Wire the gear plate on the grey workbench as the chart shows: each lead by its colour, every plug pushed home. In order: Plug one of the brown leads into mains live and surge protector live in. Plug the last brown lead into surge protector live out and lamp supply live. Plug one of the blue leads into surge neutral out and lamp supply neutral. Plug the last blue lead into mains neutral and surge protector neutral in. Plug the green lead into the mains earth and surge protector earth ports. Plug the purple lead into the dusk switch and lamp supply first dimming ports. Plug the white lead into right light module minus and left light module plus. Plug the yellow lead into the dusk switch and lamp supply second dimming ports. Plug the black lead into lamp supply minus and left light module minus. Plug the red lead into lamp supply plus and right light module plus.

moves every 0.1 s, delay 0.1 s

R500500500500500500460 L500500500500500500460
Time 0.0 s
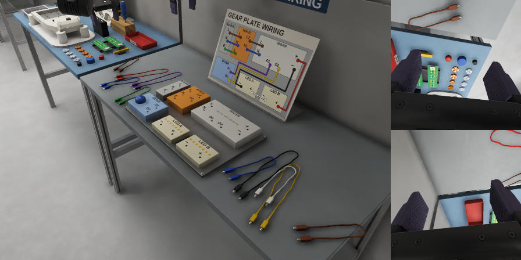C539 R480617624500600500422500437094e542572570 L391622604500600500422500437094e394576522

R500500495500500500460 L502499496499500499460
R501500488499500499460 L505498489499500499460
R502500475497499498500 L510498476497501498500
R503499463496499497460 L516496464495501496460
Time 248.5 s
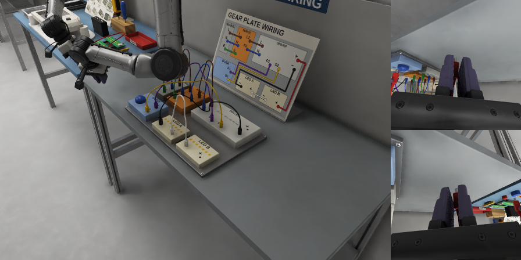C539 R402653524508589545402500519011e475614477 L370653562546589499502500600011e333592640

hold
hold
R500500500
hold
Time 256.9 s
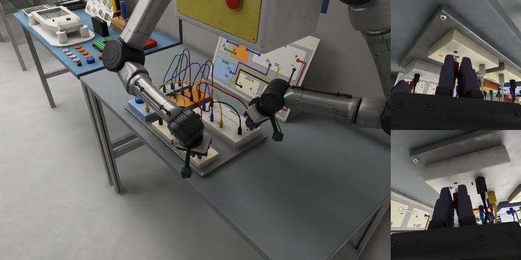C539 R543664462474589538417500444011e620607398 L497666430517589543407500536011e440605472

hold
hold
hold
hold
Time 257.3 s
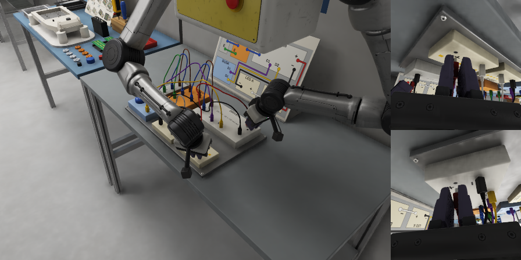C539 R543664462474589538417500444011e620607398 L497666429517589543407500536011e440605472

R500500500500499500500
hold
R501502500 L501502500
R501504499501500500500 L501504500
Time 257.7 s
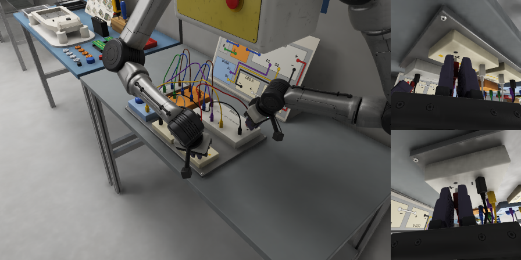C539 R543664463474589538417500444011e620607399 L497666430517589543407500536011e440605472

R501505498 L500505500
R500505499 L500505500
R500505500 L500505500e504503502
R500505500 L500505500
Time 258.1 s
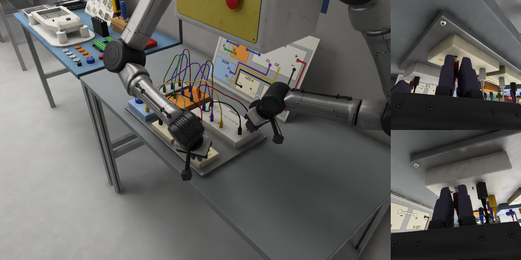C539 R543667462474588539417500444011e620607397 L497669429517589543407500536011e441605472

R500506500 L500506500
R500506500 L500506500
R500507500 L500507500
R500508500 L500508500
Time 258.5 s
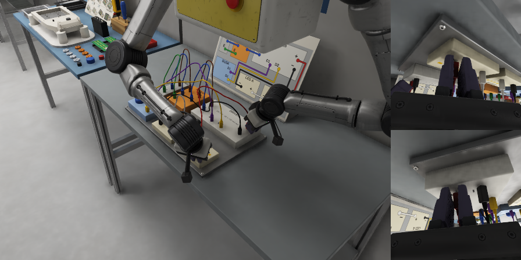C539 R543668462474588539417500444011e619608397 L497670429517588544406500535011e442606472

R500509500 L500507500
R500500500500500500500 L500500500500500500500
L500500500499500501500
hold
